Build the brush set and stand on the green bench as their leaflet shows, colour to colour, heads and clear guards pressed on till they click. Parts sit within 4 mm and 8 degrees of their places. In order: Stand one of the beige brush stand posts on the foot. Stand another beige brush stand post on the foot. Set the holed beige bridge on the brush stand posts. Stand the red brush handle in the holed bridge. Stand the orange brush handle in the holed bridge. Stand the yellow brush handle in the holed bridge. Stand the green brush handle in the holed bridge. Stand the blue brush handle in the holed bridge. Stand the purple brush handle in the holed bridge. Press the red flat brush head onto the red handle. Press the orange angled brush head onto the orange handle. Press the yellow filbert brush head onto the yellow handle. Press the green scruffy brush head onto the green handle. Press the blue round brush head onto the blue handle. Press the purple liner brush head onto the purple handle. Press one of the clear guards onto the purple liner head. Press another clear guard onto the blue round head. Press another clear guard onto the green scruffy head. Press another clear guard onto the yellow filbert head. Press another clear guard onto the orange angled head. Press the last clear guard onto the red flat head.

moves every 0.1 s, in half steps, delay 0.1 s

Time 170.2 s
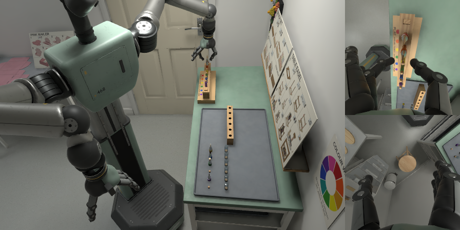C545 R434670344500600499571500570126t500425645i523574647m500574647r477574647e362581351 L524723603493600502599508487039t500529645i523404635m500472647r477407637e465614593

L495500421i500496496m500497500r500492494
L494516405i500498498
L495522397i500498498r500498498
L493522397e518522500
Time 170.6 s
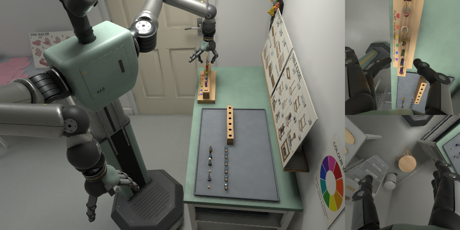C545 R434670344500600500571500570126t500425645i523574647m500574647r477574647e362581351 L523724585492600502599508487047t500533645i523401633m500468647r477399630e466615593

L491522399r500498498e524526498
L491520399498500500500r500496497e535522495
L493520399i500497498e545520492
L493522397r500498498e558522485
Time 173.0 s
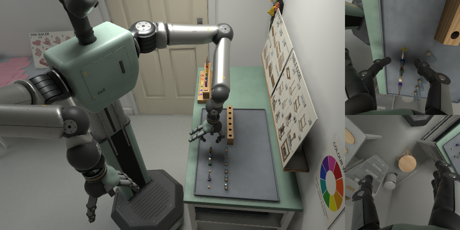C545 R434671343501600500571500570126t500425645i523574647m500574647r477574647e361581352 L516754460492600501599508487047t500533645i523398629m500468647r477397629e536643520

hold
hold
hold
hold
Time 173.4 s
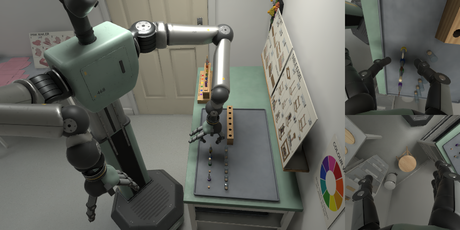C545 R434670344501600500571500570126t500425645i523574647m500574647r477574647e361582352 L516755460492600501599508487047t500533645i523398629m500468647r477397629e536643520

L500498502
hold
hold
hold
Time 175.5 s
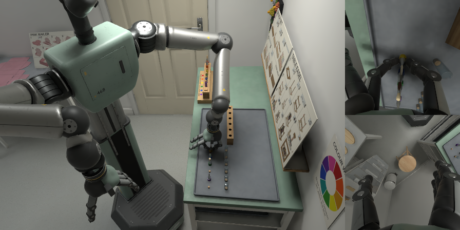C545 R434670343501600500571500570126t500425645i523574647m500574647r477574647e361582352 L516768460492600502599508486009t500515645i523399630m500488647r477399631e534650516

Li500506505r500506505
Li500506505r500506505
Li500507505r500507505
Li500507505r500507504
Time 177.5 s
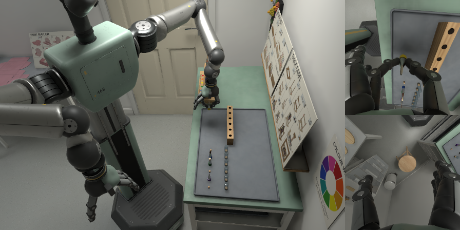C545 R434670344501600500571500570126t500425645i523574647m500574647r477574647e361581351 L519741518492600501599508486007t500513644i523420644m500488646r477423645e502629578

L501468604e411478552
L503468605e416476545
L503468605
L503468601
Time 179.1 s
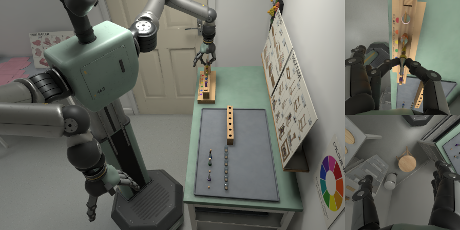C545 R434670344500600500571500570126t500425645i523574647m500574647r477574647e362581351 L523730596492600500599508487007t500513644i523420645m500488646r477423645e467618593

hold
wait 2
L496498500
hold
hold
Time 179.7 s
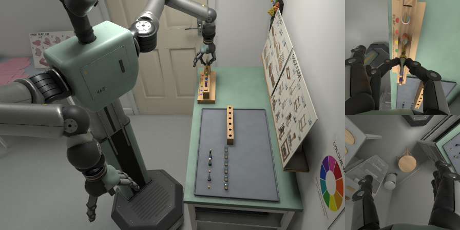C545 R434670344500600500571500570126t500425645i523574647m500574647r477574647e362581351 L523730596492600501599508487007t500513644i523420645m500488646r477423645e467618593

L496506500
L494514501502500498500
L496514502
L498512500
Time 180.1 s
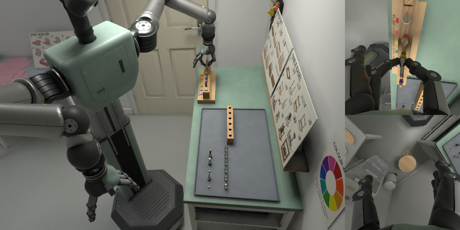C545 R434670344501600500571500570126t500425645i523574647m500574647r477574647e362581351 L523732596493600502599508487007t500513644i523420645m500488646r477423645e467618593

L498512500
L496512500
L496512500
L496516500
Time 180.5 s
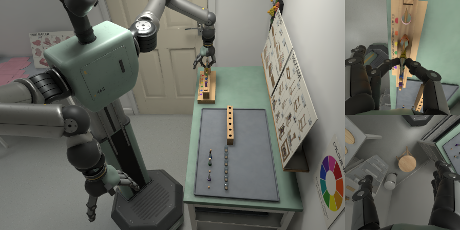C545 R434670344501600500571500570126t500425645i523574647m500574647r477574647e362581351 L523735596493600502599508487007t500513644i523420645m500488646r477423645e468619593

L498516502
L498516502
L498516500
hold
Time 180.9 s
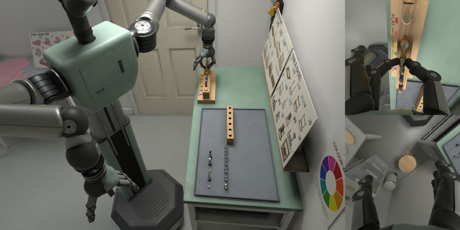C545 R433671343501600500571500570126t500425645i523574647m500574647r477574647e362581351 L523737596493600502599507487007t500513644i523420645m500488646r477423645e469620593

hold
hold
L500506502t500484492m500526486
L500502502t500493497m500512495
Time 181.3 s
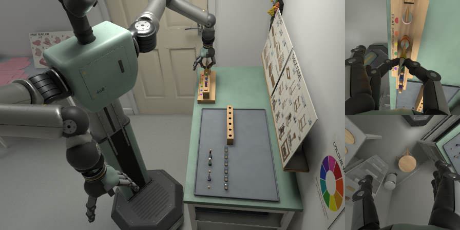C545 R433671343501600500571500570126t500425645i523574647m500574647r477574647e362581351 L522737596492600502599508487005t500512643i523420645m500489645r477423645e469620593

L500500500t500501500m500501500
L498498500m500499500
L496498500t500501500
L496494500m500499500
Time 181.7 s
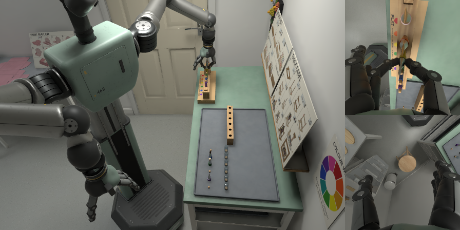C545 R434670344500600500571500570126t500425645i523574647m500574647r477574647e362581351 L523736596492600502599508487009t500514644i523420645m500487646r477423645e469620593

L496480500t500502500i500499499m500498500r500498499e492498501
L496464498t500507500i500494497m500494499r500493497e488490501
L496440496t500513501i500486492m500489500r500487493e482476500
L495426490t500514501i500486492m500487501r500486492e476468500
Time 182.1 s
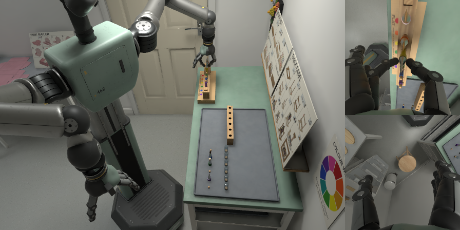C545 R434670344500600500571500570126t500425645i523574647m500574647r477574647e362581351 L523729595493600502599508487021t500520644i523413641m500481646r477416642e466617593

L495442469t500513501i500490493m500488501r500487491e486480499
L495472443t500509500i500494496m500491500r500489493
L495498421i500496496m500495500r500492494
L494514405t500503500i500496497r500494496
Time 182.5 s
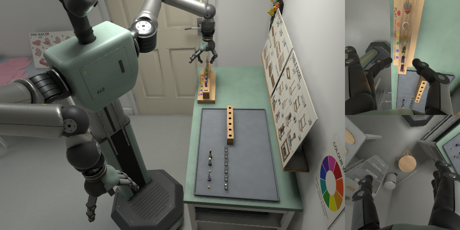C545 R434670344501600500571500570126t500425645i523574647m500574647r477574647e362581351 L522721584493600502599507487045t500532645i523404635m500469646r477400631e464614593

L493520397i500494494
L491520397i500495496r500497497e532524497
L491520399498500500500e541526494
L491520399e549522490
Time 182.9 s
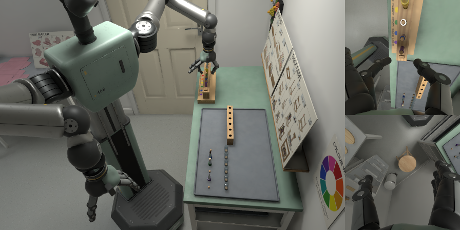C545 R434670344500600500571500570126t500425645i523574647m500574647r477574647e362581351 L521726561493600502599507487047t500533645i523397629m500468647r477398630e470618592

L489520397e560520485
L491520397e568522480
L493520399e575526472
L493522397e581526467
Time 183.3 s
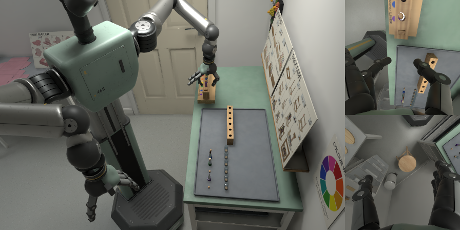C545 R434670344501600500571500570126t500425645i523574647m500574647r477574647e362582351 L519731539493600502599508487047t500533645i523398629m500468647r477398629e485623588

L493520399
L491518397
L489520397
L491520397
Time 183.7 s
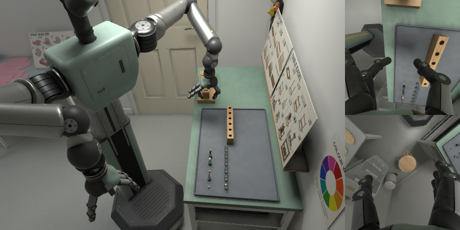C545 R434670344500600499571500570126t500425645i523574647m500574647r477574647e361581351 L517736516493600502599507487047t500533645i523398629m500468647r477398629e505628576

L491520399
L493520401498502500500
L491520399
L491518399
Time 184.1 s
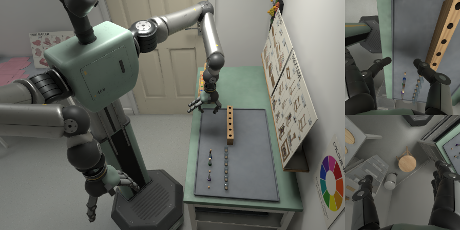C545 R434670344500600500571500570126t500425645i523574647m500574647r477574647e361581351 L516741494492600501599508486047t500533645i523398629m500468647r477398629e522634557

L491518397
L491520397e552518386
L491520399e542518387
L493518397
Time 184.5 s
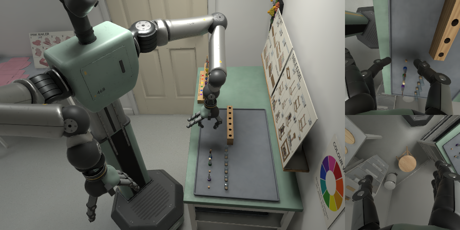C545 R434670343500600499571500570126t500425645i523574647m500574647r477574647e361581351 L515745471493600501599507486047t500533645i523398629m500468647r477398629e533639533

L491520399
L493520399
L492522403
L492522411
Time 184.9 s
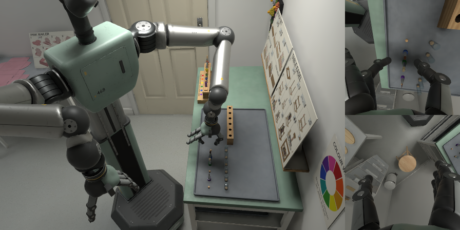C545 R434670343501600500571500570126t500425645i523574647m500574647r477574647e361581352 L513751449493600502599508486047t500533645i523398629m500468647r477398629e536644510

L493522437
L495520463
L497510486
hold
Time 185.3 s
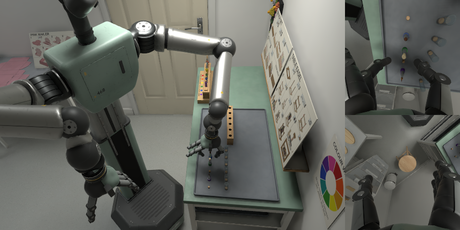C545 R434671343501600500571500570126t500425645i523574647m500574647r477574647e361581351 L512755438493600502599508486047t500533645i523398629m500468647r477398629e535648500

hold
hold
hold
hold
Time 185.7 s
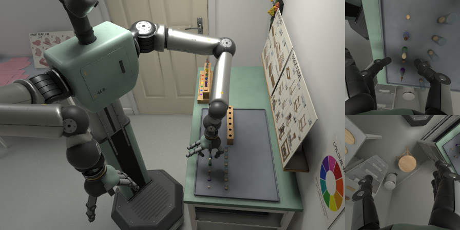C545 R434670343501600500571500570126t500425645i523574647m500574647r477574647e361581352 L512755439493600501599507486047t500533645i523398629m500468647r477398629e535648500

L500498502
L502498504
hold
hold
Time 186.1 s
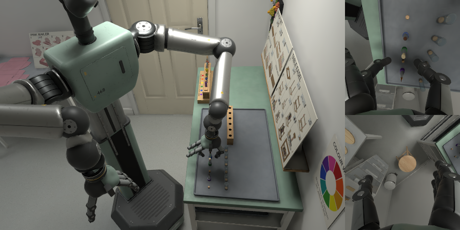C545 R434670343501600500571500570126t500425645i523574647m500574647r477574647e361581351 L512755439493600501599507486047t500533645i523398629m500468647r477398629e535648500

hold
hold
L500514500500500502500t500497500m500503500
L500530500t500495500m500505500
L500544502e493520485
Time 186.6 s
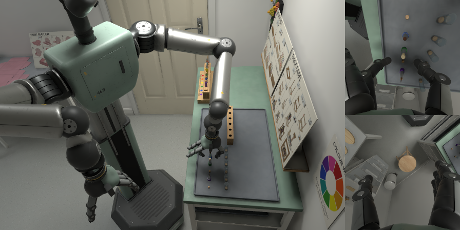C545 R434670343501600500571500570126t500425645i523574647m500574647r477574647e361581351 L513757439492600501599508486045t500532645i523398629m500470647r477398629e535650500

L500552502t500495500m500505500e492522481
L498546502t500495500m500505500
L498534502t500495500m500505500
L498516502t500495500m500505500
